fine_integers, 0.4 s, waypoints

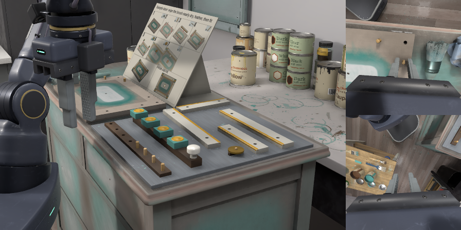R 353 -183 237, 0 0 -100, 50 86 -1, 26. L 24 681 37, 0 0 -100, -58 81 0, 20. Base. Camera 587 -814 480, -14 93 -35, 99 14 -1
35253,-18305,23747,-8172,-30294,70,2623,2398,68099,3691,9619,-29892,-4,2034,0,0,0

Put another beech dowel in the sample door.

35253,-18274,23755,-8171,-30288,59,2623,2883,67241,6299,9549,-29962,-65,2034,29,-38,-9
